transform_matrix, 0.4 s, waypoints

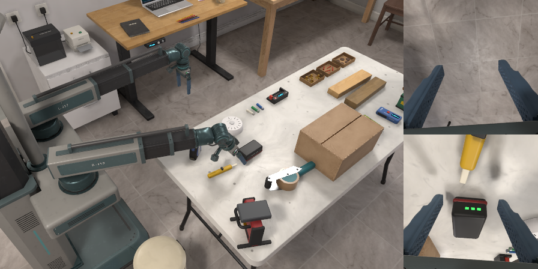R 668 -401 781, 47 0 -89, -1 100 0, 80. L 793 170 754, 0 0 -100, 0 100 0, 80. Camera -83 -1095 1938, 44 55 -71, 78 -62 0
right matrix: -0.885 -0.006 0.465 0.668 -0.004 1.000 0.005 -0.401 -0.465 0.002 -0.885 0.781; gripper: 0.080
left matrix: -1.000 0.000 -0.002 0.793 0.000 1.000 0.001 0.170 0.002 0.001 -1.000 0.754; gripper: 0.080

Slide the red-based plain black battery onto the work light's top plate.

right matrix: -0.949 -0.001 0.315 0.749 -0.001 1.000 0.001 -0.400 -0.315 0.001 -0.949 0.765
left matrix: -1.000 0.000 -0.001 0.793 0.000 1.000 0.001 0.169 0.001 0.001 -1.000 0.753
